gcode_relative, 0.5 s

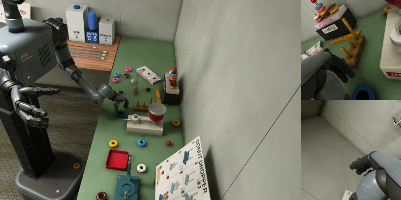R 488 -323 663, 93 37 -3, 37 -93 1, 96, tips 17 -13 122, 29 106 123, 6 107 125, -18 107 121. L 428 319 70, 3 0 -100, -47 -88 -2, 52, tips 17 -12 124, 27 -80 125, 6 -81 125, -13 -40 67. Base. Camera 912 -717 1171, -20 73 -66, 92 36 12

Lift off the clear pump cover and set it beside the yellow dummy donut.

T2 G91 G1 X12.4 Y-5.0 Z60.6 A1.4 B-0.7 C-18.7 S49.7
T2 M100 (thumb) 0.1 -0.2 0.0
T2 M100 (index) -0.4 0.6 0.0
T2 M100 (middle) 0.0 1.0 0.1
T2 M100 (ring) 0.2 0.0 0.5
